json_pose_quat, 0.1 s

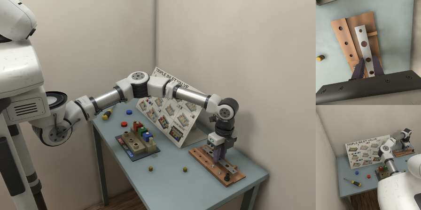R 792 -268 32, 0 0 -100, 100 0 0, 24. Base. Camera 208 -750 646, 46 75 -47, 86 -51 1
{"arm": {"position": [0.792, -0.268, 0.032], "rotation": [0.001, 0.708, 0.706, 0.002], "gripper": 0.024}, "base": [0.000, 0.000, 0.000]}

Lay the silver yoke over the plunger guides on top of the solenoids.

{"arm": {"position": [0.791, -0.267, 0.056], "gripper": 0.018}}
